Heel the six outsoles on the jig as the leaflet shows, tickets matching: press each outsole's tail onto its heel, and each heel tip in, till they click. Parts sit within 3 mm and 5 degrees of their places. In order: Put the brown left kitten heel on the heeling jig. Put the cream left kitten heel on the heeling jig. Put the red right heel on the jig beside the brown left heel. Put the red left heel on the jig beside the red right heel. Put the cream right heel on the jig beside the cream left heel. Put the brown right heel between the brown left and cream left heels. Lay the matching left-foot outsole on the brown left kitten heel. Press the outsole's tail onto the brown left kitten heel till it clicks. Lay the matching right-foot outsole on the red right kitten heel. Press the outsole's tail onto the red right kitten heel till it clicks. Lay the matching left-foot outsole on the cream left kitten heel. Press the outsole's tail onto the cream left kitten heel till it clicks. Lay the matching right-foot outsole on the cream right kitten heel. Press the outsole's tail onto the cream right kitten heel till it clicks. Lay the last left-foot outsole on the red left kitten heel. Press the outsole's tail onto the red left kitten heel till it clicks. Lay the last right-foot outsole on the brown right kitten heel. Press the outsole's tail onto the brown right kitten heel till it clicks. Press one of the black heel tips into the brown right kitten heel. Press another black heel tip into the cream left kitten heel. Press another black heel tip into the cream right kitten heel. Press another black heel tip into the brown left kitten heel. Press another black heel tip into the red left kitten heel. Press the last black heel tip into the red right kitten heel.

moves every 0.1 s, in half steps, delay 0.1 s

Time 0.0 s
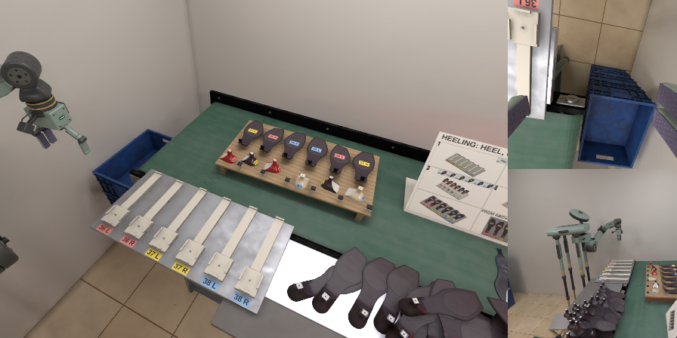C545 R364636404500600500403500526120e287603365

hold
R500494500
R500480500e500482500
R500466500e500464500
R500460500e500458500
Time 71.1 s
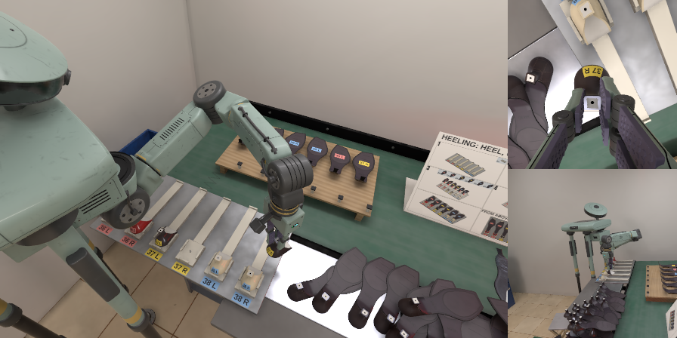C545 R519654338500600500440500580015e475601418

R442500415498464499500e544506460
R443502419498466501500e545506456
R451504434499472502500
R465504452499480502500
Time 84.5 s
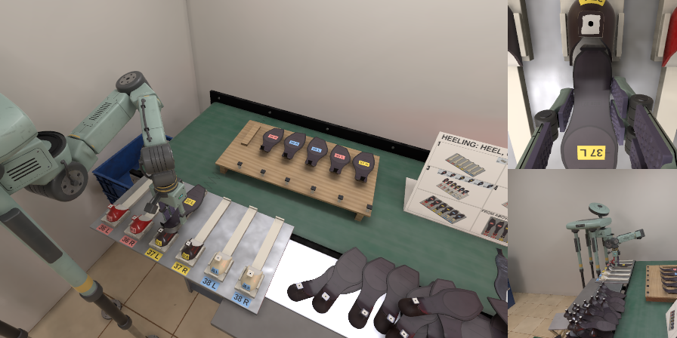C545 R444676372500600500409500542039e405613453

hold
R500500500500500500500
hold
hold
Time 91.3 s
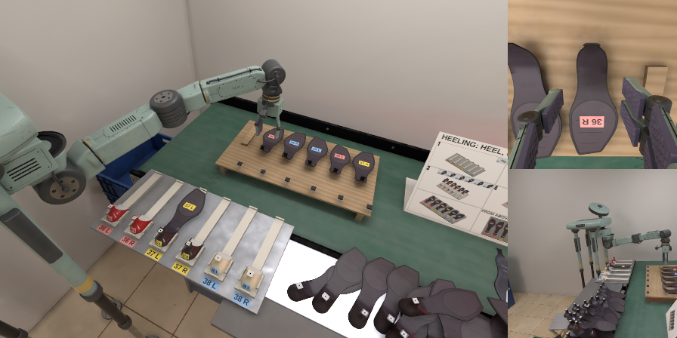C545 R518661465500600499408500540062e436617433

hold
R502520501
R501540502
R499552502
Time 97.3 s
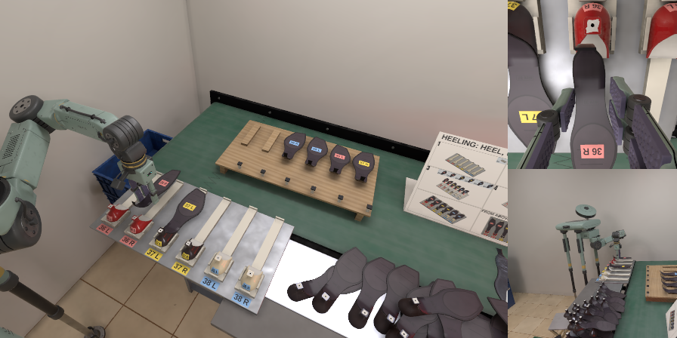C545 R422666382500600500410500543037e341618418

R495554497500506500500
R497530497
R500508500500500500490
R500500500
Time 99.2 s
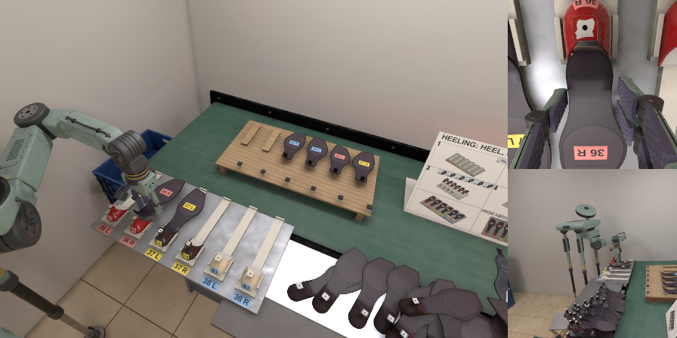C545 R422676382500600500411500545052e340625419

R498516493
R499516498
R500512500
R500508500
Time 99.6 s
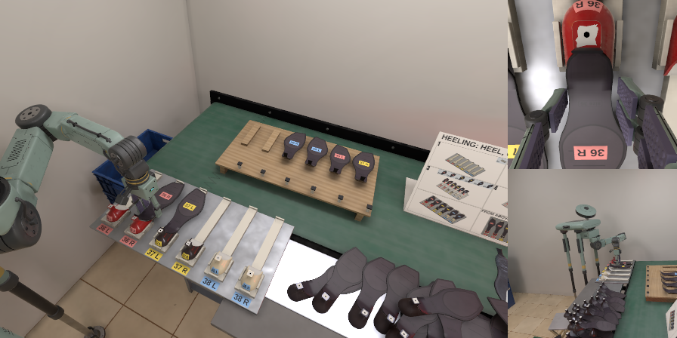C545 R421680381500600500410500544052e340626419

hold
hold
R500500500500498500500
R500500500500498500510
hold
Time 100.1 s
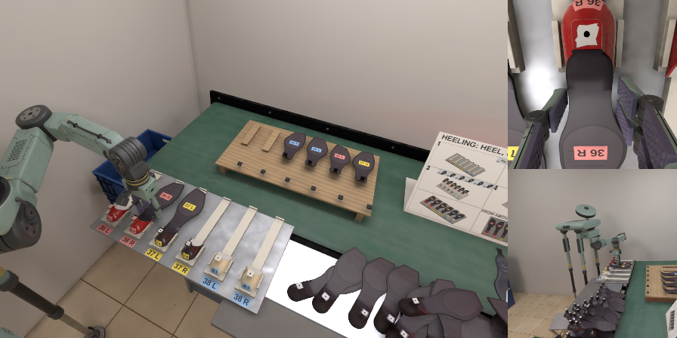C545 R421680381500600500410500543052e340627419

hold
hold
R501498498
R501484496
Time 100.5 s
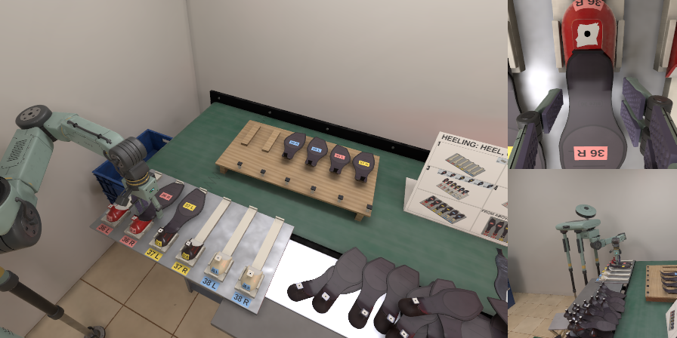C545 R421680381500600500410500543062e340627419

R503472497498500499460e501478498
R503478495498498499460e502482499
R504492493500498500460
R503500495500500500460
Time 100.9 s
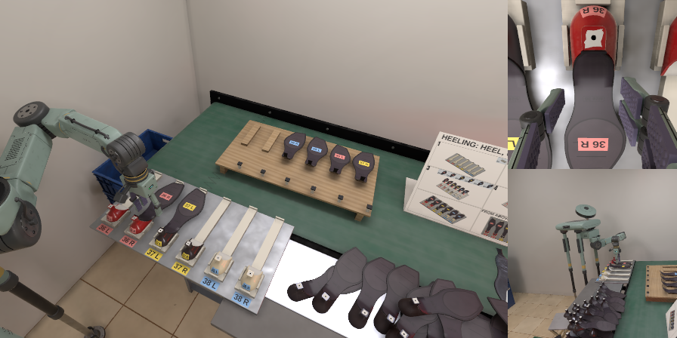C545 R422676380500600499409500542059e340623419

R501502498500500500461
R500500500
R500500500
R500504500
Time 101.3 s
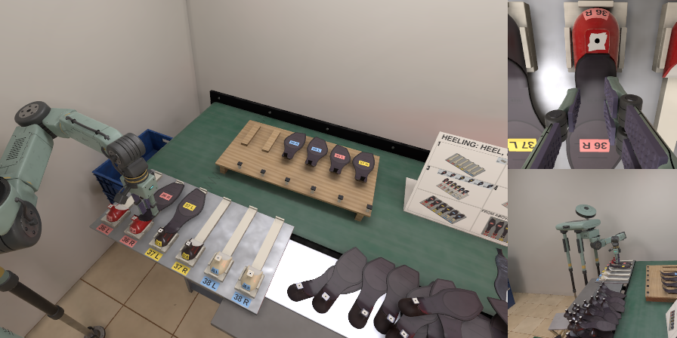C545 R422676379500600500409500542025e341623419

R500510500
R500514500
R500518500
R500520500
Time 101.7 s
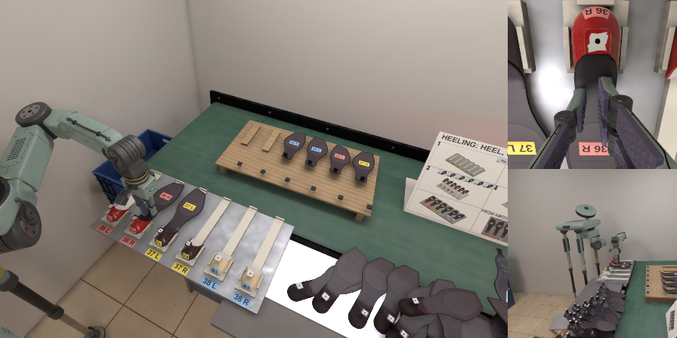C545 R422677379500600500409500542012e341624419

R500524500
R502524499
hold
hold
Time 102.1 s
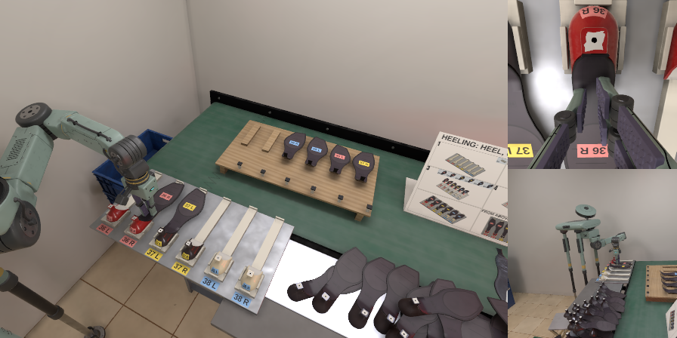C545 R422678379499600499409500542012e341625419

R503512497
R503498497501500496540
R502476499501500496540
R502450501502498499540
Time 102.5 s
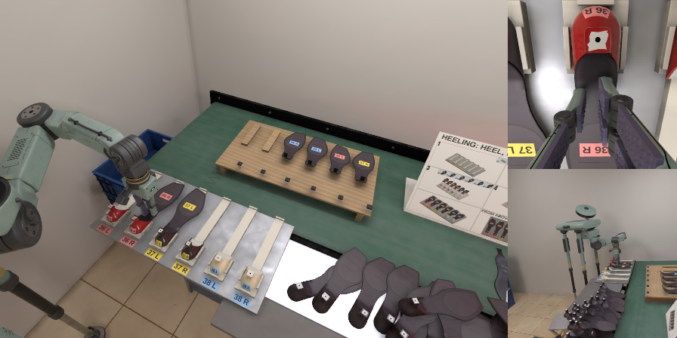C545 R422677379500600499410500543015e342625419

R514432508502498499540
R533432517500500500536
R556450529e549464502
R578468541
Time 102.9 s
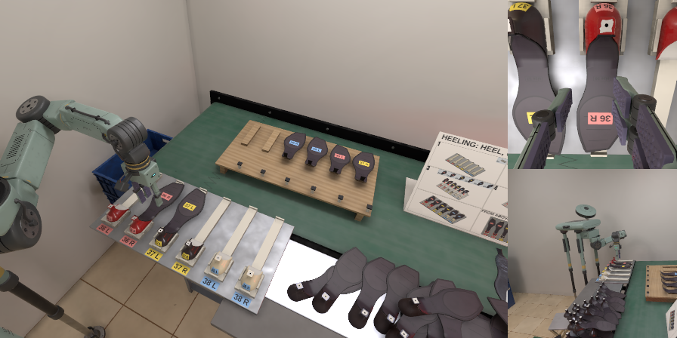C545 R427663382500600500409500542048e345619419

R587484545
R589492546
R591496546502498499500
R589498546e571494498
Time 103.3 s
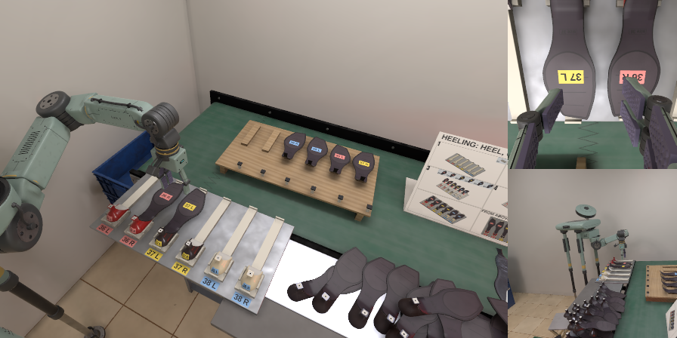C545 R446660392499600499409500542062e360615420

R591500548e572494494
R593500549e575498490
R591502546e573502488
R589502546501498498500e576504485
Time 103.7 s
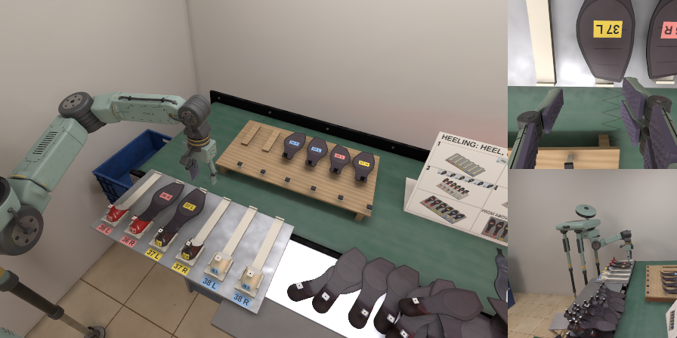C545 R466660402499600499409500541062e377614419

R589500546e580502479
R589502546e581502474
R593502549e585502466
R589502548e589502459
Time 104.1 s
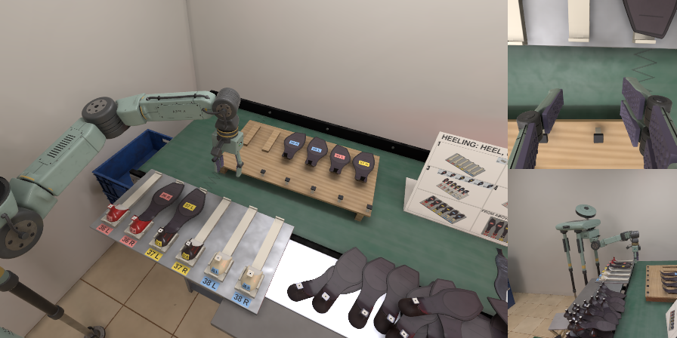C545 R484660411499600498409500540062e395615414

R591502548e598504447
R587502545502498499500e600504433
R569504537
R553504526
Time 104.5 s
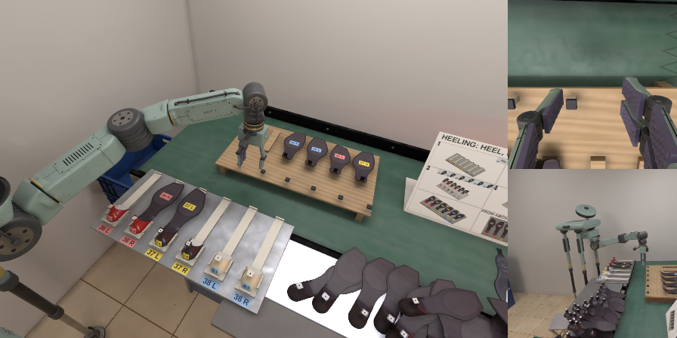C545 R503660421499600498408500540062e417616402

R527504515505500497500
hold
R501500504
hold
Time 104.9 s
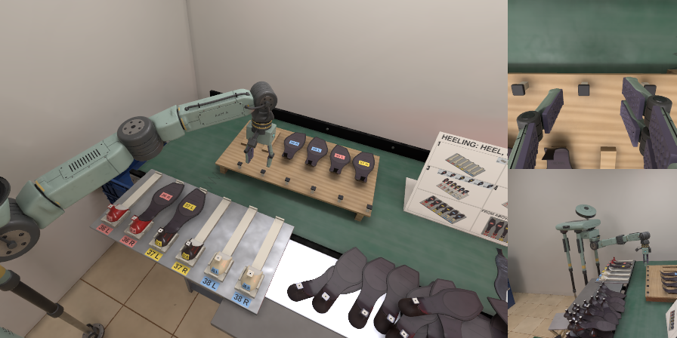C545 R509660424500600499408500540062e426616394

hold
B501500500
B507497500
R500500500 B517492500
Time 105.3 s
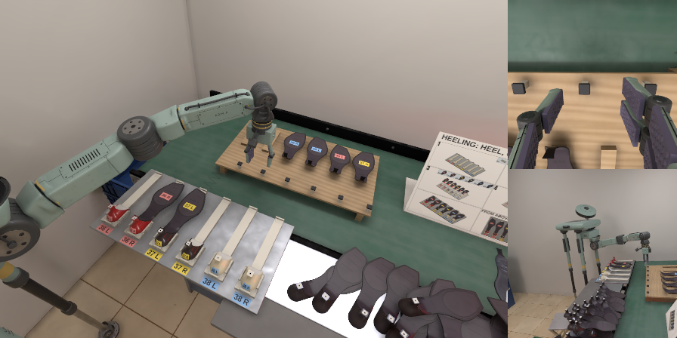C545 R510660425500600500408500540062e426616394

B529486500
B540480500
B548476500
B553474500
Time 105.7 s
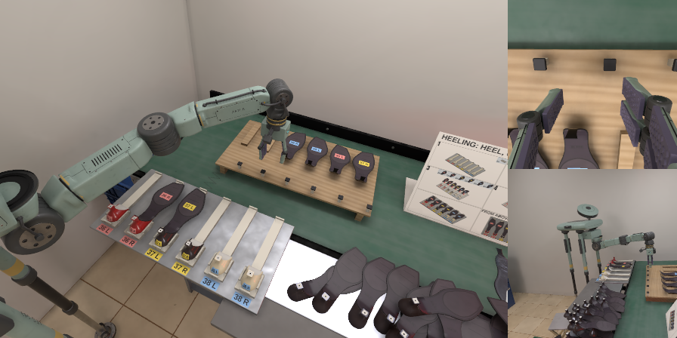C545 R524660430501600500408501540062e438616399

B555473501
B552474501
B550475500
B543478500
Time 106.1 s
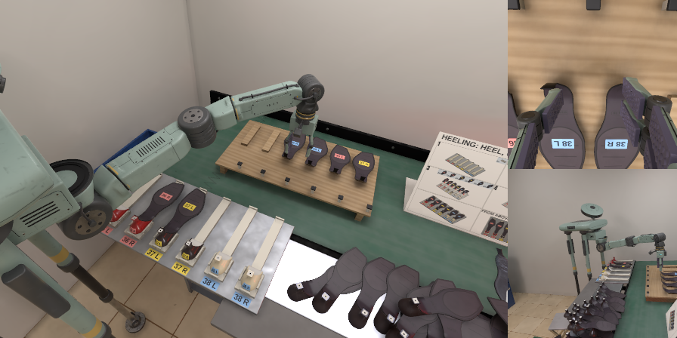C545 R546661439500600500408500539062e463616408

B535482500
B524488500
B512494500
hold
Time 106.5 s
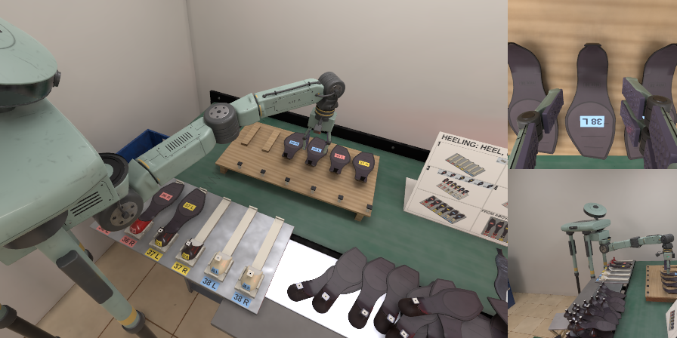C545 R563661446500600500408500540062e479616415

hold
hold
hold
hold
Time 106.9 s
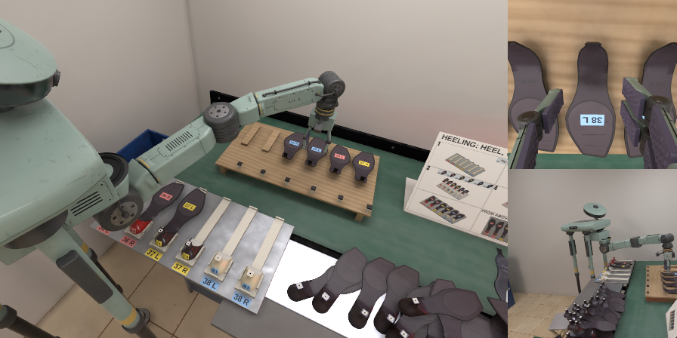C545 R563660446500600500408500539062e480616415

hold
R500520500
R499542502
R499552502
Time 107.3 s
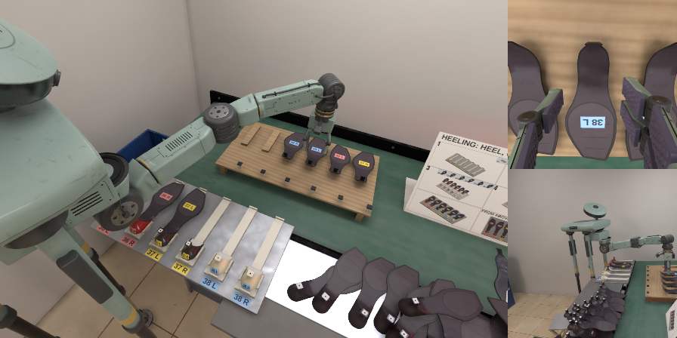C545 R563663446500600500408500539062e479617416

R499552502
R500546500
R500540500
R500526500
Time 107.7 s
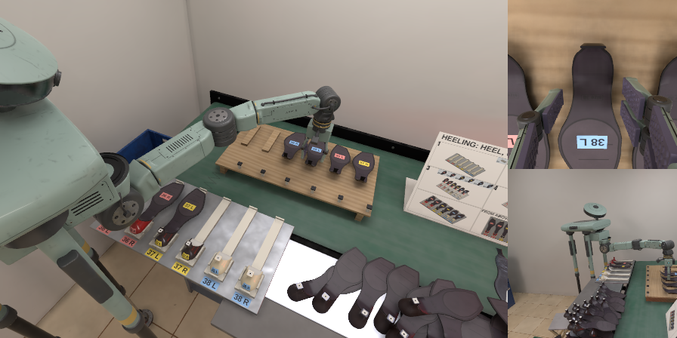C545 R563673446500600500408500539062e478623419

R499516502500500500469
R500508500
R500504500
hold
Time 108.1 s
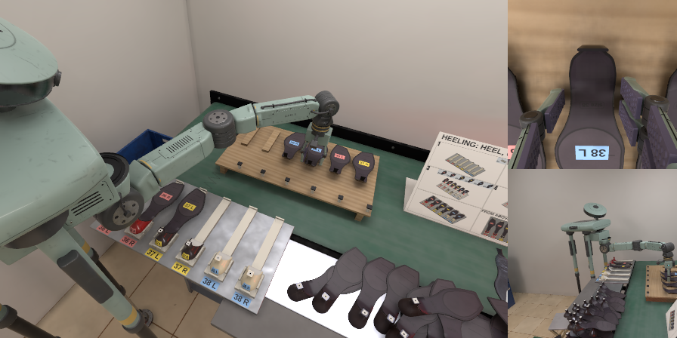C545 R563678446500600500408500540055e477625420

hold
hold
hold
hold
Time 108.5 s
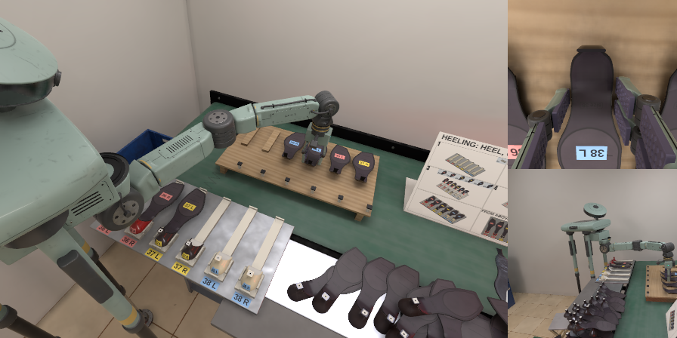C545 R563678446500600500408500539048e477625420

hold
hold
R501474498
R499448498
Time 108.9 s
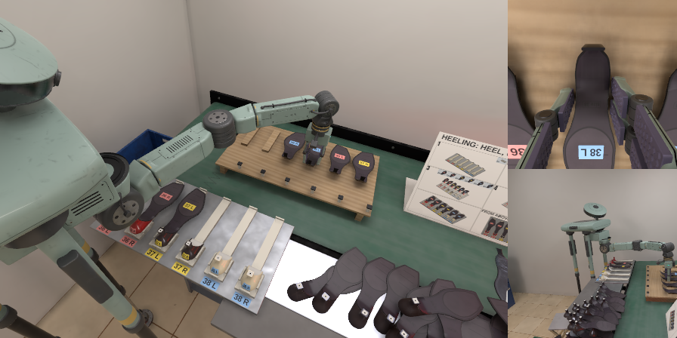C545 R563678446500600500408500539039e477625420

R487434486e488458505
R475440471
R458456448500500500492
R442474429499502502500
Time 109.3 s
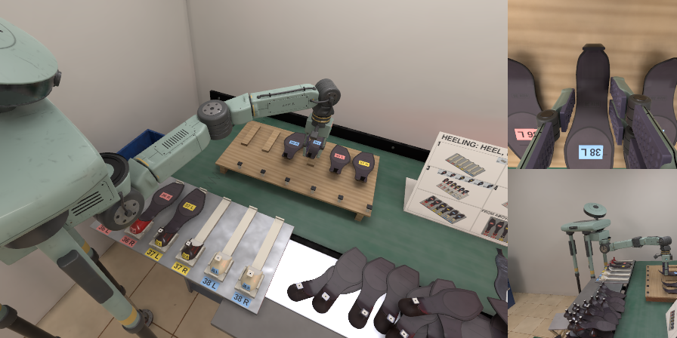C545 R560664441501600500408500539037e474618421

R436488421
R434494419e435490535
R434498419e441490528
R433500416e448494524
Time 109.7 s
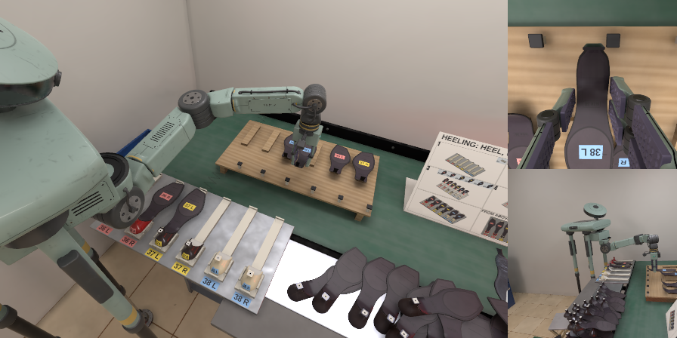C545 R546662424500600501408500540036e458616431

R434500419e454496519
R434500419e461496515
R433500416498502501500e466496512
R434500419e471494509
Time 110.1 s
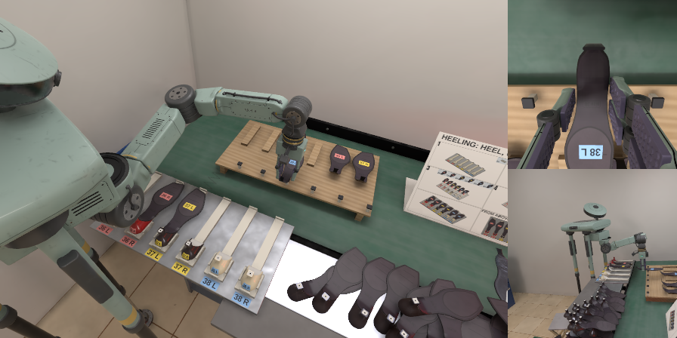C545 R533662409500600501408500540036e448614436

R435500417e476494506
R435500417e480496505
R434500419e485492502
R435502417e492490500
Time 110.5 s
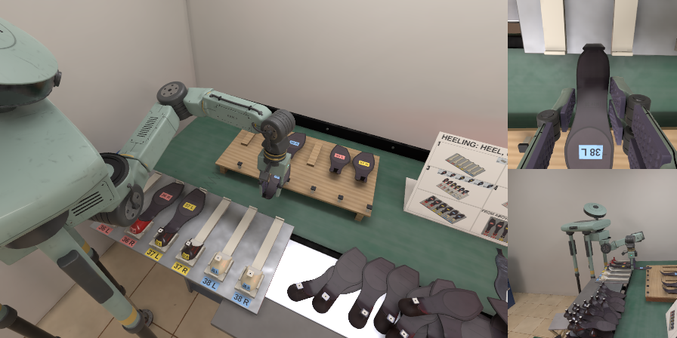C545 R517662389500600501409500541036e442613437

R435506417498502501500e499492498
R437510417e503490497
R439516418
R441524417
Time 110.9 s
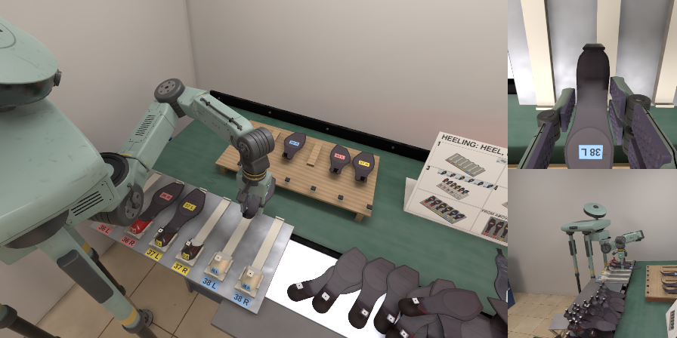C545 R504663373500600500409500542036e441610437

R444536419
R453546428
R465546443
R479538461
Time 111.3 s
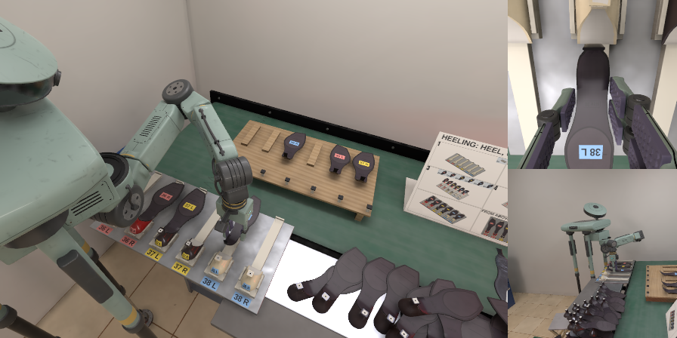C545 R491672355500600500409500542036e447610434

R490520481
R496506493500502500500
hold
R500500500500500500500
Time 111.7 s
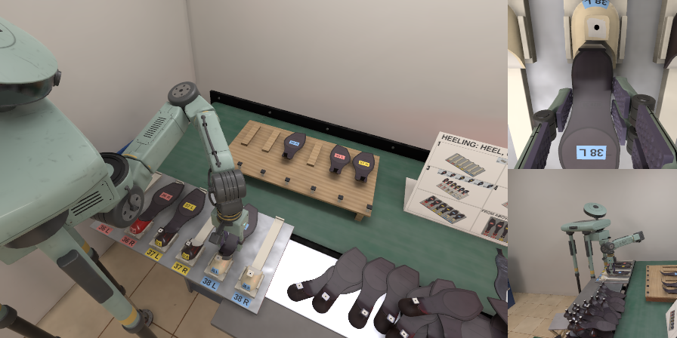C545 R489676351500600500409500542042e452611433

hold
R496506499e498496499
R492514498500498500500e498498499
R495516497e502502501
